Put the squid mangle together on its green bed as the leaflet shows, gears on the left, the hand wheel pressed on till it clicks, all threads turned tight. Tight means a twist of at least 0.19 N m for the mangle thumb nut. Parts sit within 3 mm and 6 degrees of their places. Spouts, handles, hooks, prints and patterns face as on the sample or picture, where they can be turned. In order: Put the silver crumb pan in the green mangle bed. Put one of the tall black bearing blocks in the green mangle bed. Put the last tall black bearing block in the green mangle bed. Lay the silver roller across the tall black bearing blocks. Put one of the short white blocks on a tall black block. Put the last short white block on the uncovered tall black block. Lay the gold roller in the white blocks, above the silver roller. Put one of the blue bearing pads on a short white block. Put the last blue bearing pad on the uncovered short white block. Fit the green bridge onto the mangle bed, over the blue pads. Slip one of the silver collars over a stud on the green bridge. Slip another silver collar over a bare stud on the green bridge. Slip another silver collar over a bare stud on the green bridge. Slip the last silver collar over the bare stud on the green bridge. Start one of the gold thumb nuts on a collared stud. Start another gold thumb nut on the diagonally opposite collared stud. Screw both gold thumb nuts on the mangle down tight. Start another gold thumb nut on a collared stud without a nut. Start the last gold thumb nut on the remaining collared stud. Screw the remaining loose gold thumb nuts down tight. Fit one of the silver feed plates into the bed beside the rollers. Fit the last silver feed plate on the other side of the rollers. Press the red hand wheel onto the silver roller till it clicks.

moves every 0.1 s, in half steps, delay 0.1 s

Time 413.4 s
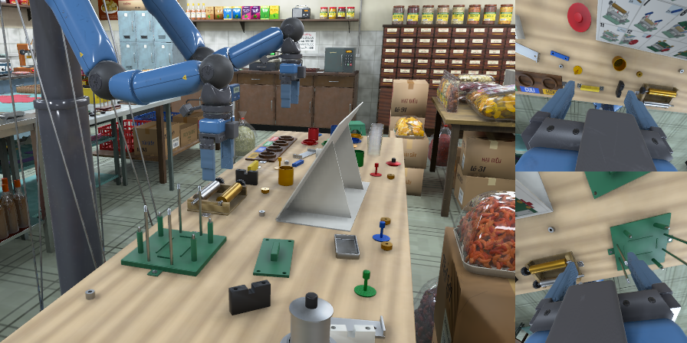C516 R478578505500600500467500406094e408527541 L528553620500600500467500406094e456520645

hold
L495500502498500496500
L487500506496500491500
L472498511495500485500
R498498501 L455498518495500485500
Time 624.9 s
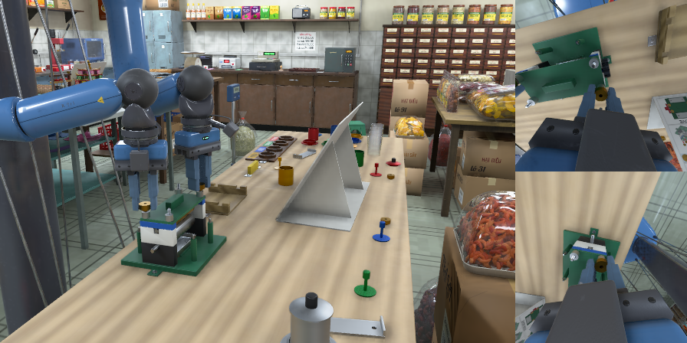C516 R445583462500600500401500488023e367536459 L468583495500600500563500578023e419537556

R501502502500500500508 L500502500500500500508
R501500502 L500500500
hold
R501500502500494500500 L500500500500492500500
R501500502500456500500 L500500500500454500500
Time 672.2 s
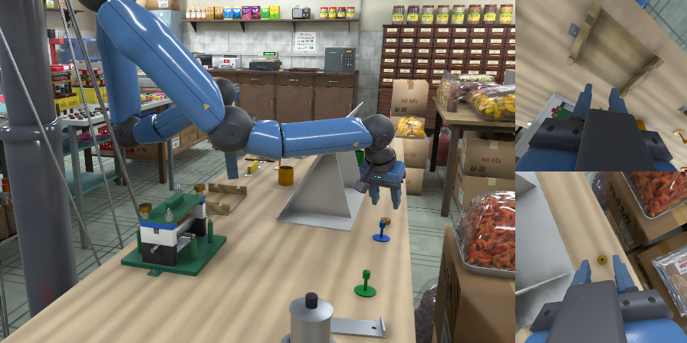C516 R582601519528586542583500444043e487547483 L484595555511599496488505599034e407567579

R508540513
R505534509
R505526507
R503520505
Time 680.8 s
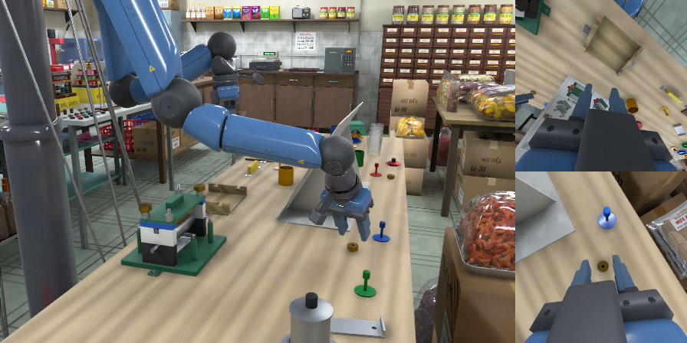C516 R555603483530587540580500440042e461532471 L484565555511599496488505599034e407538579

R500396502
R500418500
R500446500
R500472500
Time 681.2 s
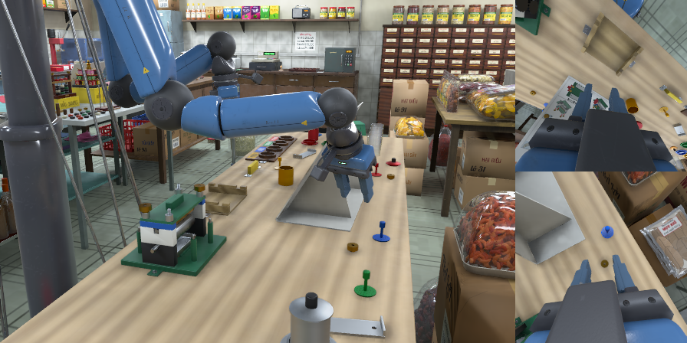C516 R555583483530587539580499440042e458533471 L484565555511599496488505599034e407538579

hold
hold
hold
R500504500 L500504500
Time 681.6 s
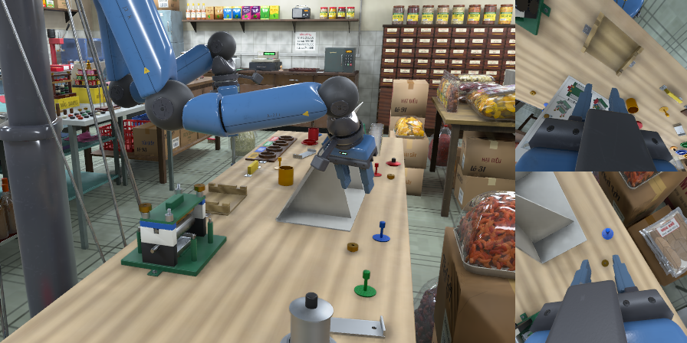C516 R555578483530587540580500440042e459533471 L484565555511599496488505599034e407538579

R500518500e502518500 L500518500e500518500
R500534500e502536500 L500534500e500536500
R500544500e500544500 L500544500e500544500
R502548500e500542500 L500548500e498542502
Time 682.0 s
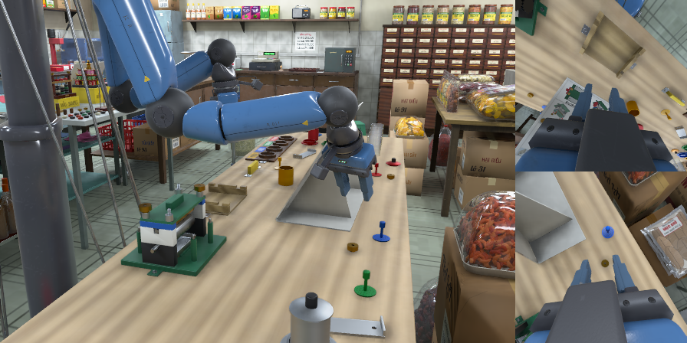C516 R555583483530587540580500440042e459536471 L484570555511599496488505599034e407541579

R500548500e500542500 L500546500e498542502
R500536500e500542500 L500536500e502542500
R500520500e500532500 L500520500e504534499
R500504500
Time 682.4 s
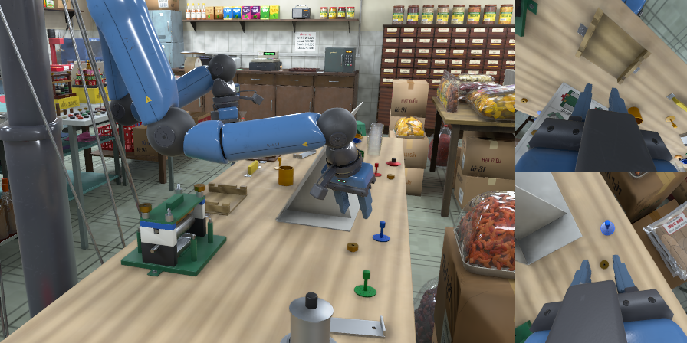C516 R555593483530587540580500440042e459546471 L484579555511599496488505599034e407551579

hold
hold
hold
hold
R498506498493500505497
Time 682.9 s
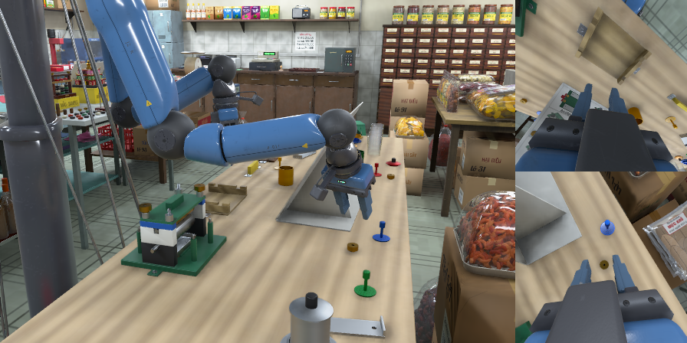C516 R555593483530587540580500440042e459547471 L484579555511599496488505599034e407552578

R498512498484500512500
R498514498479500517500
R497516495475500520500
R497516495473500520500
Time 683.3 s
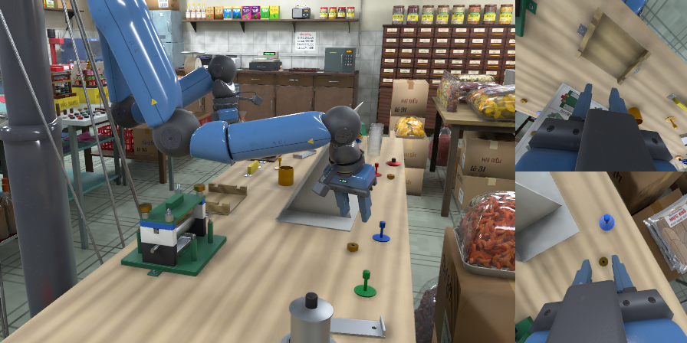C516 R555594483525591533580500440039e462546472 L484579555511599496488505599034e407552579

R496514497475500520500
R497512495475500518500
R497510495477500515500
R496508497482500513500
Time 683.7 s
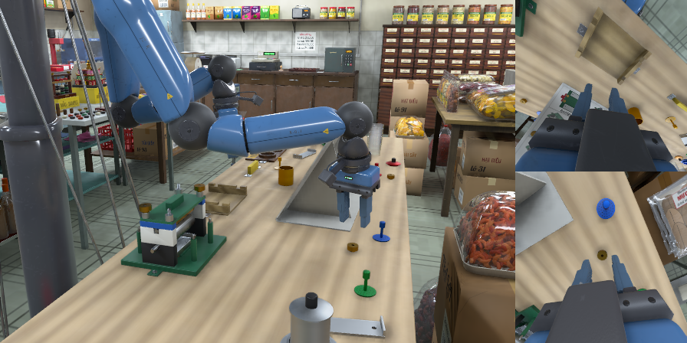C516 R554598481509599512580500440039e469543475 L484579555511599496488505599034e407552579

R498506498486500510500
R498504498491500507500
R498502498495500505500
R498502500
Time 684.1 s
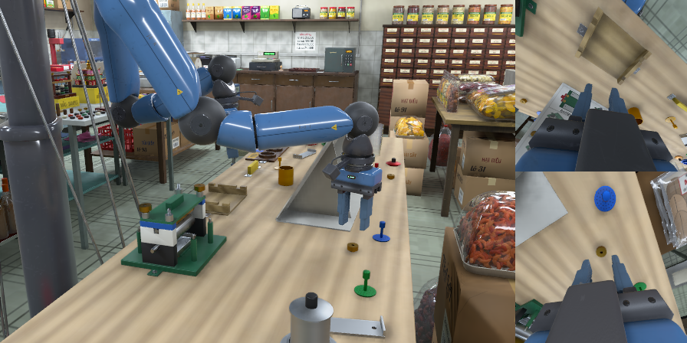C516 R554600481501600501580500440039e474541477 L484579555511599496488505599034e407552579

hold
hold
hold
R500514500
